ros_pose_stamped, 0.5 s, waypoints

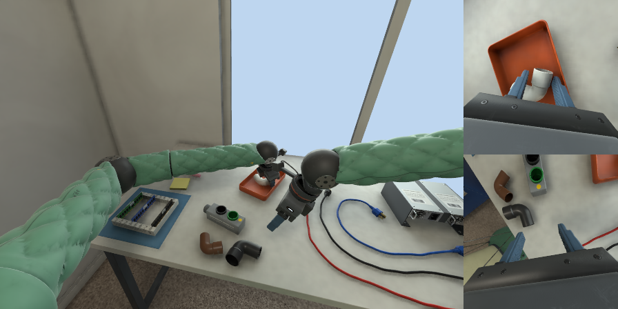R 572 -53 140, 15 36 -92, 91 -40 -1, 68. L 897 -42 31, 42 -13 -90, -81 -50 -31, 48. Camera 154 12 573, 86 13 -49, 15 -99 0
right_pose: {position: {x: 0.5717, y: -0.0530, z: 0.1402}, orientation: {x: -0.822, y: -0.535, z: -0.162, w: 0.111}}
right_gripper: {position: 0.0677}
left_pose: {position: {x: 0.8968, y: -0.0423, z: 0.0315}, orientation: {x: -0.838, y: 0.495, z: -0.223, w: 0.052}}
left_gripper: {position: 0.0477}

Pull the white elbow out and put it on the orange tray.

right_pose: {position: {x: 0.5714, y: -0.0532, z: 0.1404}, orientation: {x: -0.822, y: -0.535, z: -0.162, w: 0.111}}
left_pose: {position: {x: 0.8838, y: -0.0366, z: 0.0797}, orientation: {x: -0.838, y: 0.495, z: -0.223, w: 0.052}}
